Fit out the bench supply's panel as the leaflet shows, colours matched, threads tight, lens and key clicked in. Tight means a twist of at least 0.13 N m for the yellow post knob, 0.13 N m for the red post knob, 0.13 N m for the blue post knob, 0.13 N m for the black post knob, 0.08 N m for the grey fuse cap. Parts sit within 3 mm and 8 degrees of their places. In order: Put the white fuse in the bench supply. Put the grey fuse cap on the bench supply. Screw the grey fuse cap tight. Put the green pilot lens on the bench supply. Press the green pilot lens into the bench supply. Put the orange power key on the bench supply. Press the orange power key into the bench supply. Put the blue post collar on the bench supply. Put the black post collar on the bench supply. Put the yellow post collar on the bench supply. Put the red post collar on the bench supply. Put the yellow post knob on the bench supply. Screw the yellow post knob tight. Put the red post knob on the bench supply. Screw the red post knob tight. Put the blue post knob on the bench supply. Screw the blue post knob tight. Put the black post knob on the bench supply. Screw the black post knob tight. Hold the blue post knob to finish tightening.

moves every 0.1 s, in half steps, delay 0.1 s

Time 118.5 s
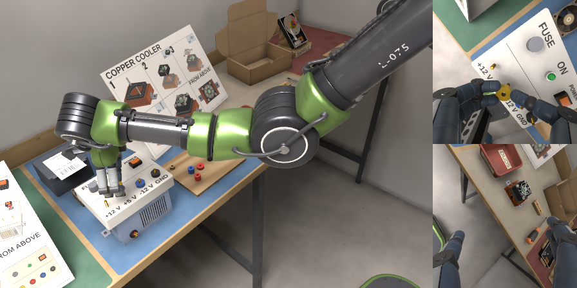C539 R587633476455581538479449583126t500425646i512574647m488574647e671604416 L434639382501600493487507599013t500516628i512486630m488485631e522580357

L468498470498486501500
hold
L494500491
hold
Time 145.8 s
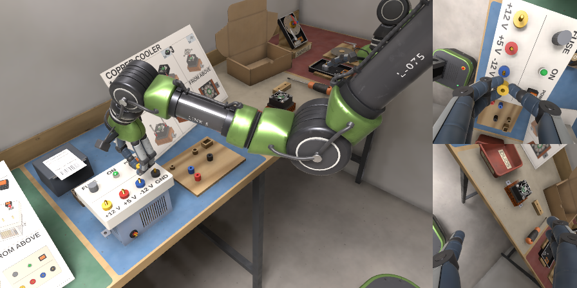C539 R587633476455581538479449583126t500425646i512574647m488574647e671604416 L445634396505600497416506554006t500512645i512489647m488489647e540592363

L424492412499480503500
L437494424501478502500
L453496441500480500500
L468498457501482502500
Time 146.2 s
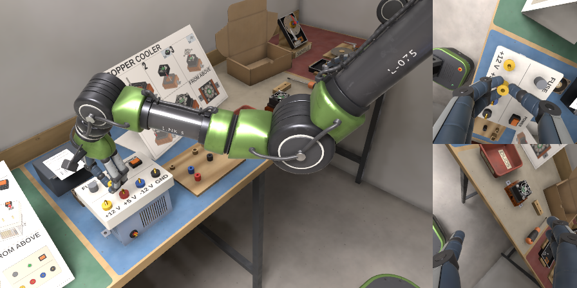C539 R587633476455581538479449583126t500425646i512574647m488574647e671604416 L433634382505600498410506544006t500512645i512489647m488489647e531587360

L481498473498488501500
hold
L499500496
hold
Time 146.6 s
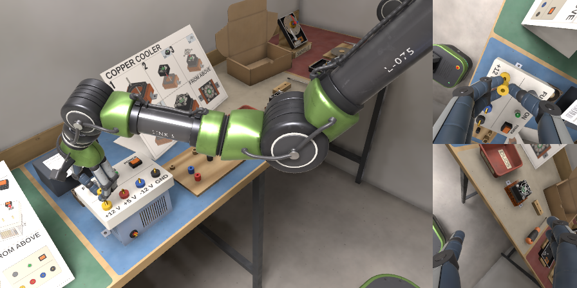C539 R587633476455581538479449583126t500425646i512574647m488574647e671604416 L429634378505600498408506538006t500512645i512489647m488489647e528585358

hold
L502498499501500502500
hold
hold
L504496499
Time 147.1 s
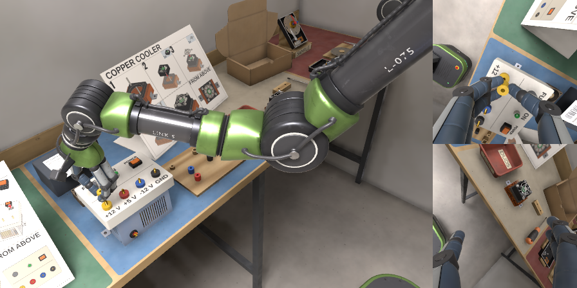C539 R587633476455581538479449583126t500425646i512574647m488574647e671604416 L429634378505600498408505538006t500512645i512489647m488489647e528585358

hold
L504498500499500498500
L504502500500500496500
L504506500
L504508499500500496500
L504510499
